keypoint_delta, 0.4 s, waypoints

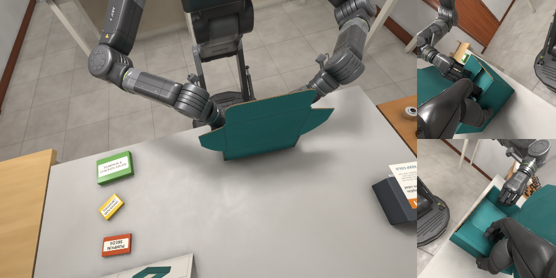R -19 604 355, -14 99 -1, 97 14 20, 44, tips 15 17 124, 21 77 125, 4 75 124, -13 78 122, -28 79 109. L 188 625 398, -6 97 -25, 100 5 -2, 3, tips 15 -37 124, 19 -56 125, 5 -54 125, -12 -52 122, -27 -52 109. Base. Camera 1467, -11 87 48, 99 12 0

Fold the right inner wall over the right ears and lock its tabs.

R507532494484494497491503498t500500500i500500500m500502501r500500500l500500500 L500500500496499500505500500t501471486i501516493m500509495r500504498l500500500 B500500500
